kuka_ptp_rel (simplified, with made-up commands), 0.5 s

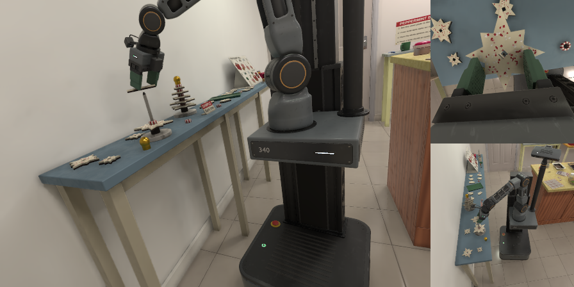R joints 52 0 112 -23 43 -136, 293 -386 1053, 7 -53 -85, -99 -12 0, 62. Torso joints 424. Base. Camera 752 226 1042, -74 -60 -32, -57 80 -20

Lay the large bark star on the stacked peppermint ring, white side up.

PTP_REL {A1 -0.11, A2 0.76, A3 1.93, A4 -1.32, A5 -2.40, A6 1.81}
GRIP(60.2)
